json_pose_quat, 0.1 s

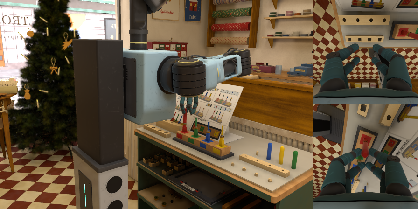R 405 100 159, 0 0 -100, 94 35 0, 12, tips 19 -15 131, 19 13 131, -19 7 129, -19 -8 130. L 371 281 194, 0 -1 -100, 0 -100 1, 30, tips 18 23 131, 19 -23 131, -19 -23 131, -19 23 131. Base. Camera -482 -801 481, 59 77 -23, 79 -61 1
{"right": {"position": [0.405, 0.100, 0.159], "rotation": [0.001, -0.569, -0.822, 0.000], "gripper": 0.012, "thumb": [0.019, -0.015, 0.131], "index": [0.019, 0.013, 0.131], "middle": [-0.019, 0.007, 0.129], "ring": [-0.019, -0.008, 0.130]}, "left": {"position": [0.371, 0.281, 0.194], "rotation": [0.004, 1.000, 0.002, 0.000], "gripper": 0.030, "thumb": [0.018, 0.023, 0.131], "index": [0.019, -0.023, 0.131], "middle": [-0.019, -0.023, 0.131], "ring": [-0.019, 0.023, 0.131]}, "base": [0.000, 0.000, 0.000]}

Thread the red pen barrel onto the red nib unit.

{"right": {"position": [0.394, 0.098, 0.159], "rotation": [0.001, -0.806, -0.592, 0.001], "gripper": 0.000, "thumb": [0.019, -0.012, 0.130], "index": [0.019, 0.009, 0.130], "middle": [-0.019, 0.007, 0.130], "ring": [-0.019, -0.010, 0.130]}, "left": {"position": [0.371, 0.282, 0.195], "thumb": [0.018, 0.024, 0.131], "middle": [-0.019, -0.022, 0.131]}}
